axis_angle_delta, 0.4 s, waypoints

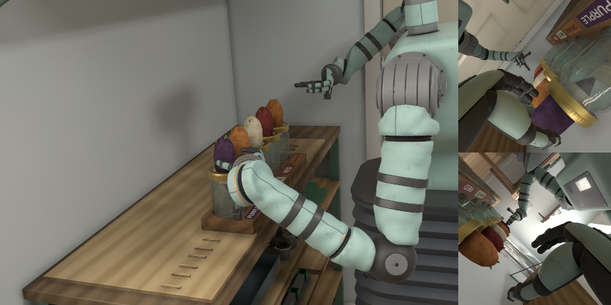R 366 -277 229, 77 64 0, -64 77 1, 64, tips 12 1 105, 17 77 106, 3 78 106. L 413 196 170, 86 -51 0, 51 86 0, 58, tips 13 -3 105, 18 -74 106, 3 -74 106. Base. Camera -17 1247 539, 37 -88 -30, -93 -36 -9

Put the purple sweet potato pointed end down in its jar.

right position: 0.0 0.0 0.0; gripper: 6.4; thumb: 0.0 -0.1 0.0; index: 0.0 0.0 0.0; middle: 0.0 0.0 0.0
left position: -2.9 2.9 2.3; rotation: -0.21 -0.37 -0.91 0.1; gripper: 6.5; thumb: 0.0 0.3 0.0; index: 0.0 -0.4 0.0; middle: 0.0 -0.4 0.0
base: 0.0 0.0 0.0
